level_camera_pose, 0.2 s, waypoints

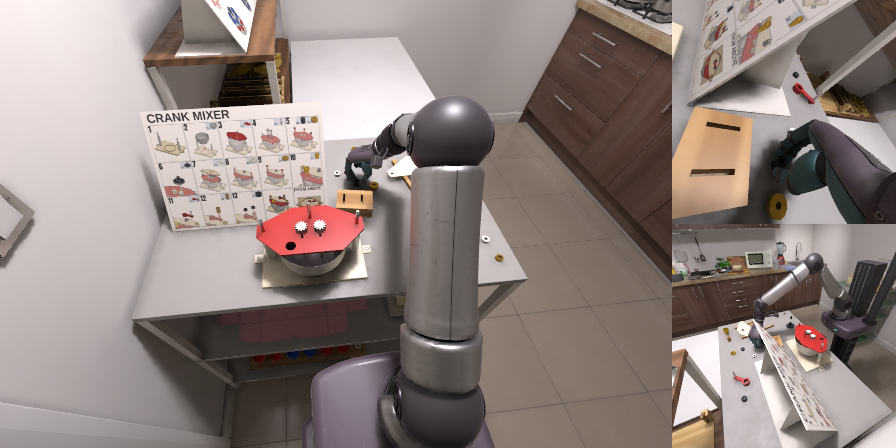R 66 614 653, 0 100 0, -85 0 52, 9, tips 15 35 124, 24 61 125, 6 57 124, -10 40 60, -20 39 55. Base. Camera 633, 0 78 62, 100 0 0
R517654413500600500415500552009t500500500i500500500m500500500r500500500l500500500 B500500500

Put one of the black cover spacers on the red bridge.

R517653413500600500415500552000t501509498i499494498m500497499r500501497l500500498
